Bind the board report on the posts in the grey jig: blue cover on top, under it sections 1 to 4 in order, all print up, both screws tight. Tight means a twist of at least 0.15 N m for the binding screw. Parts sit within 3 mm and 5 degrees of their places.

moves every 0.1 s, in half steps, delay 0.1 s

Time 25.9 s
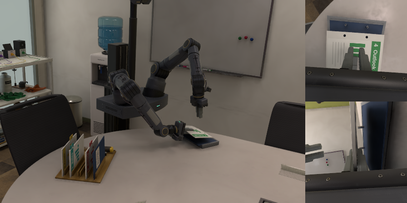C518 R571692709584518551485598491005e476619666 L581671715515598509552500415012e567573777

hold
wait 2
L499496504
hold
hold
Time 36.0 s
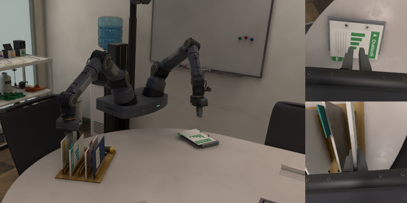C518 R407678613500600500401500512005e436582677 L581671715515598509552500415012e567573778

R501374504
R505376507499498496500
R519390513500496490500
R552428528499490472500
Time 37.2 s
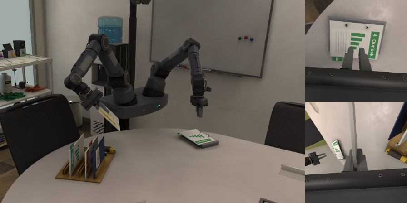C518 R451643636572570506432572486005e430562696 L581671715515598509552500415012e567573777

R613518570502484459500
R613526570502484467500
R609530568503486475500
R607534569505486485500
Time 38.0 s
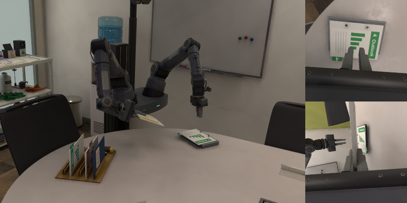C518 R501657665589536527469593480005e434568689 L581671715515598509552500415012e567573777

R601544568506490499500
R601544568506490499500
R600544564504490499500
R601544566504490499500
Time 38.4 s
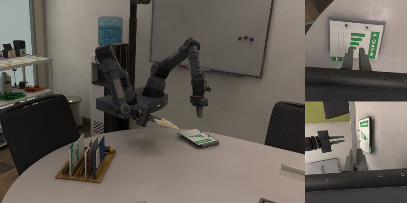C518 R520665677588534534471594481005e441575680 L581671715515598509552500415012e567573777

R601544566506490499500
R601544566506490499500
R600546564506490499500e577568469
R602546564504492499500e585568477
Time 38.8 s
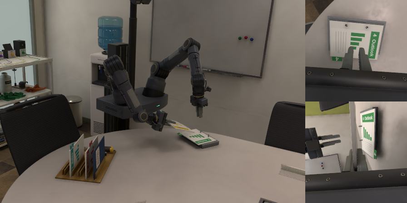C518 R544676693584531544474595483005e454588671 L581671715515598509552500415012e567573777

R600544564504492497500
R588546556507494493500
R574548547510496488500
R556542534509498486500
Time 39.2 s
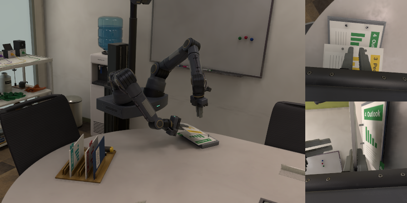C518 R564686706583526550478597486005e470604667 L581671715515598509552500415012e567573778

R537530521508500486500
R516516511
R503506504502500498500
hold
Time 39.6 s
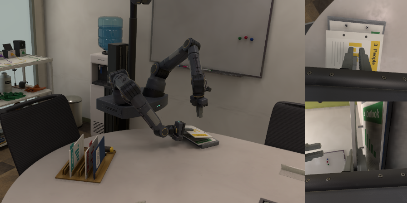C518 R571692710584517551486599491005e477619666 L581671715515598509552500415012e567573778

hold
R500498502
hold
R507498505
R516500509
R525502515500502500500
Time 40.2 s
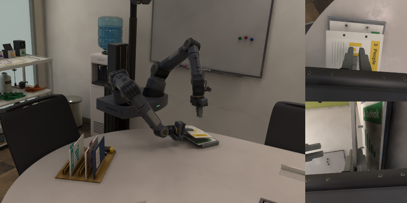C518 R572692710584517552486599491005e477620666 L581671715515598509552500415012e567573778

R528502517
R523502514500502500500
R516504511
R510506508
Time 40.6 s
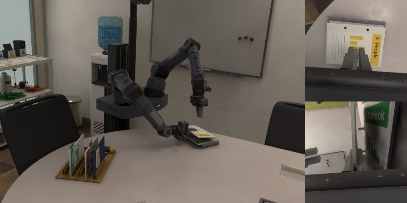C518 R577693712584517551485599492005e481622667 L581671715515598509552500415012e567573778

R503508504
R500508502
R498510502
R498512502
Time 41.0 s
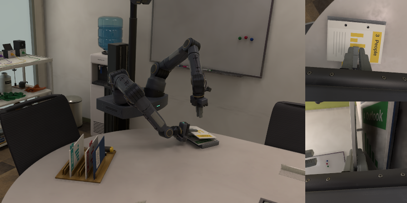C518 R579695713585517551486599492005e482624668 L581671715515598509552500415012e567573778

R498516500
R498516502
hold
hold
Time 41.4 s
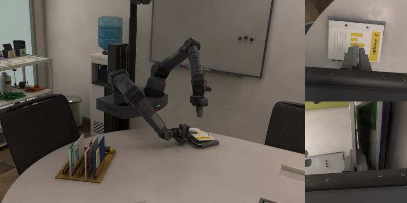C518 R579698713585517551486599492005e482627668 L581671715515598509552500415012e567573778

hold
R500496502498500502510
R500494502497500505508
R500492502495500505500
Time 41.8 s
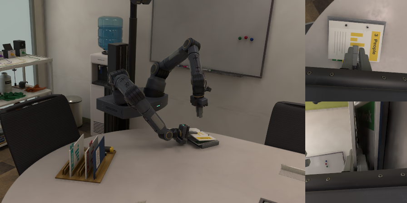C518 R579698713585517551485599491005e482627668 L581671715515598509552500415012e567573778

R500494502497500505500
hold
hold
R500498502498500500500
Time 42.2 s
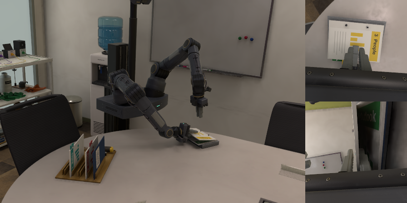C518 R579697713584521550482598489013e483624668 L581671715515598509552500415012e567573778

hold
hold
hold
R480496492
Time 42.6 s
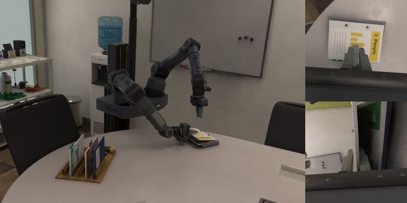C518 R579697713584522550481598489013e483624668 L581671715515598509552500415012e567573778

R461496479500498502500
R450496473498498502500
R446496472498498502500
R441498469498498502500
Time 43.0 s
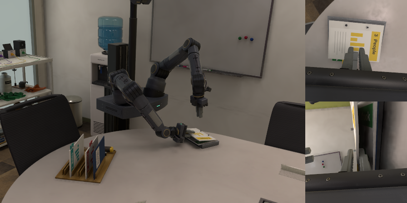C518 R572697710583523550481597488013e478621667 L581671715515598509552500415012e567573778

R438496465498500502500
R436494464496500503500
R435482462496498503500e469458500
R442450462494498503500
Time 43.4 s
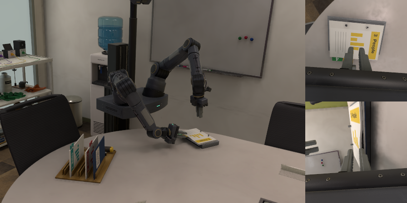C518 R559696702583525550479597486013e470615665 L581671715515598509552500415012e567573778

R450416465490498502500
R453394466488498500500
R455390468488498500500
R453386466488498500500
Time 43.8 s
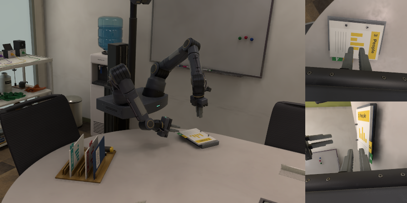C518 R548681694582529549477595480013e461595669 L581671715515598509552500415012e567573777

R453390466490498500500
R450400463491498504500
R446412462489500508500
R440424455490504510500
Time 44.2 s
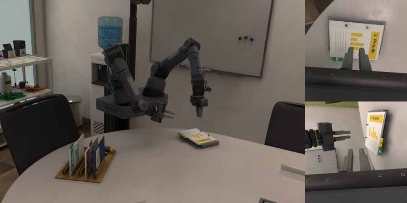C518 R537658686581535548476593472013e452573681 L581671715515598509552500415012e567573777

R435436451491506514500
R428454445491510518500
R423468442492512522500
R416484437493514526500
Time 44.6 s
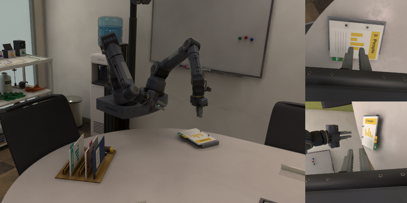C518 R523645675578547541465588467013e445560694 L581671715515598509552500415012e567573777

R414496433494516530500
R407510429496520533500
R400522426495522538500
R396530425495524538500
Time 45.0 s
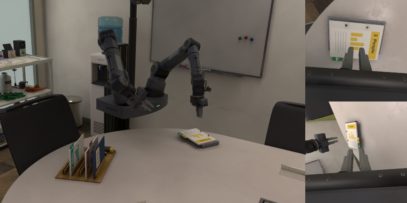C518 R507643662572562531446578468013e442556700 L581671715515598509552500415012e567573777

R395532423496524540500
R396534425496524540500
R396532425496524540500
R391532423494524542500
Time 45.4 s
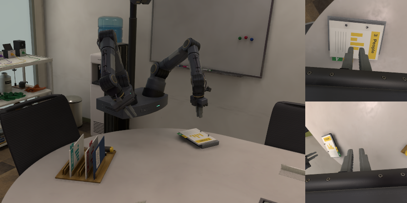C518 R481650643553583516419555480013e442558698 L581671715515598509552500415012e567573777

R394530425494524542500
R394530425496524540500
R391530423496524540500
R396528429495524538500
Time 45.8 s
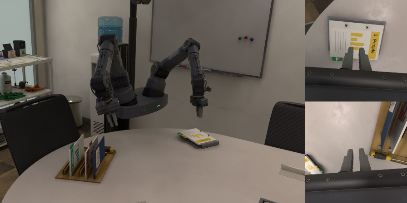C518 R458657626528596506404528495013e445563691 L581671715515598509552500415012e567573777

R410524438495520536500
R430518453495516527500
R455510468497510517500
R477504486498506509500
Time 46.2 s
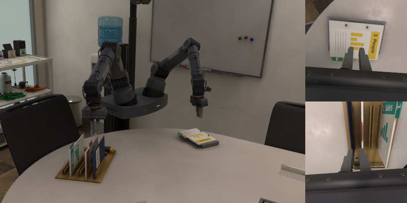C518 R439663612504600501400504509013e448571683 L581671715515598509552500415012e567573778

hold
hold
hold
R500516502500498500509
